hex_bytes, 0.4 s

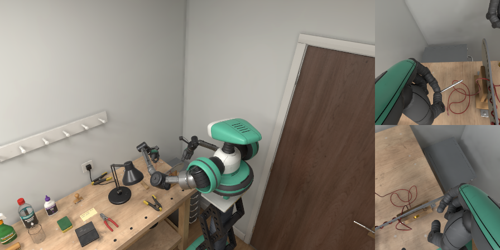R -3 1181 1389, -41 81 -43, 1 47 88, 6, tips 18 31 106, 18 63 108, 6 43 74, -10 40 66, -21 39 60. L -193 1200 1395, 25 95 -16, -28 -9 -95, 0, tips 17 -38 106, 19 -51 108, 7 -45 63, -10 -43 56, -22 -42 51. Base. Camera 1406, 2 52 85, 100 -3 0

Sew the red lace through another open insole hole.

7BF7B096D9CD98AAB2ED380080080080080080080080080080080080080080080086167396585F739B73FFF800800800800800800800800800800800800800800800800800800
